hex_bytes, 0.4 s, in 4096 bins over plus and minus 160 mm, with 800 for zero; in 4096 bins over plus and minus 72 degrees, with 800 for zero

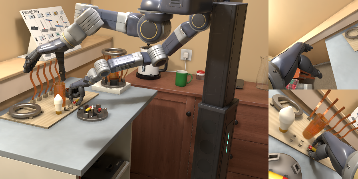R -272 608 1573, -13 99 5, -93 -13 35, 11, tips 15 29 125, 15 66 126, 6 43 74, -10 40 66, -21 39 59. L -283 315 1072, -20 98 2, 97 20 -11, 96, tips 15 12 123, 21 -106 124, 4 -106 125, -13 -107 122, -28 -104 102. Base. Camera 637, 1 32 95, 100 -4 0

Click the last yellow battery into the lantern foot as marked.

7FC803801800800800FFF8018468038087B6802800800800800800800800800800800800800800800800000800800800800800800800800800800800800800800800800800800
